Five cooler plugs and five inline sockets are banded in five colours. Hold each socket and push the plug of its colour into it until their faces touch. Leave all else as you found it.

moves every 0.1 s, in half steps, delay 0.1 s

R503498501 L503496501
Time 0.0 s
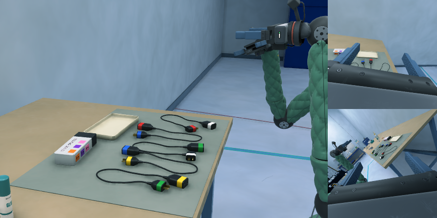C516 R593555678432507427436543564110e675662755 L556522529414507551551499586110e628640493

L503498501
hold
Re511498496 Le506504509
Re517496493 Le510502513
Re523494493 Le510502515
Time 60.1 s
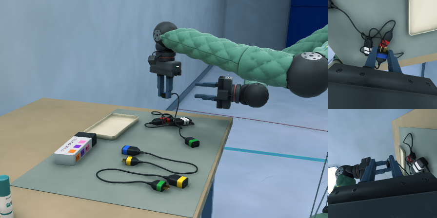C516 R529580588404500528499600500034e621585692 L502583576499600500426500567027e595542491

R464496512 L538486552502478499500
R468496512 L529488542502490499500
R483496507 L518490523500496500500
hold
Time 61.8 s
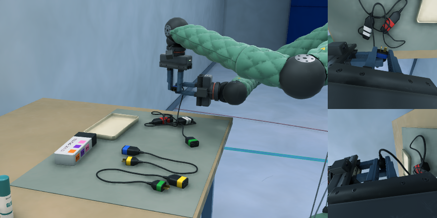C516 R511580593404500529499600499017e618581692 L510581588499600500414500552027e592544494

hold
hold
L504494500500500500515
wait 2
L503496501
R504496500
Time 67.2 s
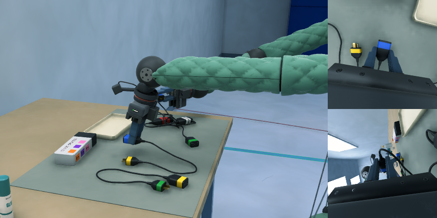C516 R492580562428500431500600501017e612569700 L478598510476597509536500593029e614536472

L543442550500534500500
L548460556500536500500
L547472559502536499500
L549478558502536499500
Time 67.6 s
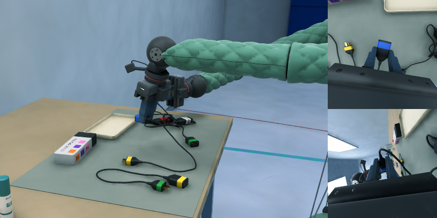C516 R491580563428500431500600500017e613570698 L487587521479597514558501581029e617531468

L549480560502536499500
L550480562500536500500
L551480564500536500500
L546480568500532500500
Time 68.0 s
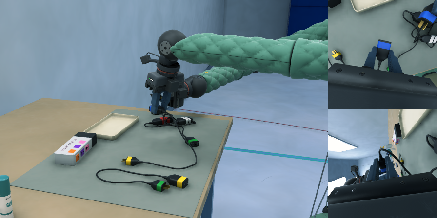C516 R491580563428500431500600500017e613570698 L497583534483597520578501563029e620529466

L538480569501528497500
L516486558501518497500
L497492546500510500500
L494498528
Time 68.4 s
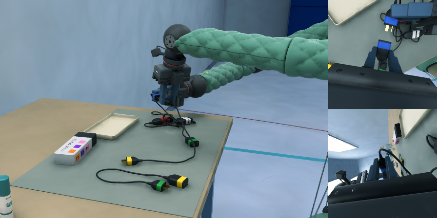C516 R491580563428500431500600500017e613570698 L502580547488597523587500549029e618530468

hold
L504494500
R504492500
hold
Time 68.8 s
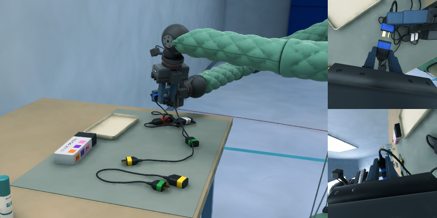C516 R491580563428500431500600500017e613570698 L501581549488597523588500548029e616531469

hold
hold
L503496501
R504492500
hold
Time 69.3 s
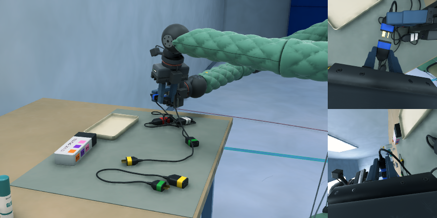C516 R491580563428500431500600500017e613570698 L501581549488597523588500548029e616531469

hold
hold
R506492500
R507492497
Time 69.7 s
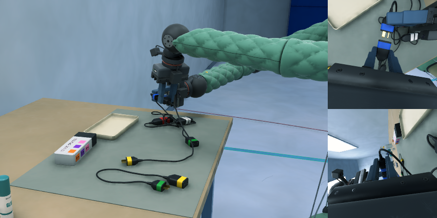C516 R491580563428500431500600500017e613569698 L501581549488597523588500548029e616531469

R509492494
R509494494
R509494494
R508494493
